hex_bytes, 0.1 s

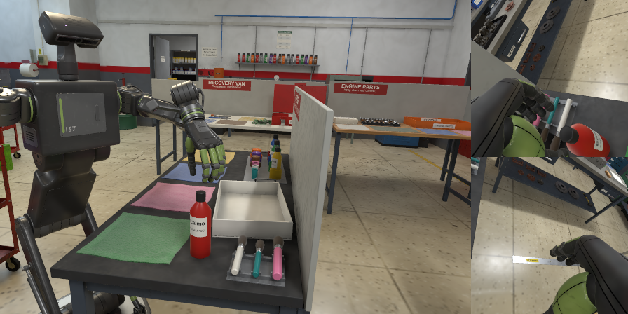R -549 177 631, 0 100 0, 79 0 -62, 96, tips 15 -12 123, 21 106 124, 4 106 125, -13 107 122, -28 104 102. L -83 254 777, 0 100 -1, -60 1 80, 53, tips 15 -13 125, 21 -81 125, 4 -81 125, -12 -82 122, -27 -84 110. Base. Camera 481, 1 25 97, 100 -4 0

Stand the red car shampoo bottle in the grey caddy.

7F78088058008008000008008008008008008008008008008008008008008008008077F880480080080070C800800800800800800800800800800800800800800800800800800
